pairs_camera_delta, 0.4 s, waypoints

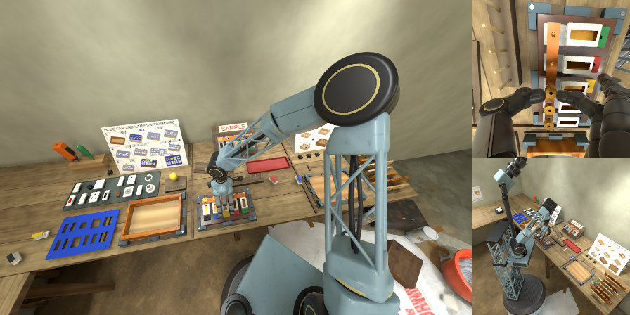R -66 203 840, 1 63 78, 18 76 -62, 17, tips 0 -21 158, 30 95 176, 0 19 160, -30 95 177. Base. Head 35 52. Camera 863, 0 -61 -79

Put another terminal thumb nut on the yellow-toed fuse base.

position x=+0 y=+4 z=+7 rotation rx=+0.0 ry=+0.2 rz=-0.1 grip=-15 thumb thumb_x=+0 thumb_y=+6 thumb_z=-3 index index_x=+0 index_y=+0 index_z=+0 middle middle_x=+0 middle_y=-10 middle_z=-5 ring ring_x=+0 ring_y=+0 ring_z=+0 | head pan=-0.2 tilt=+0.0
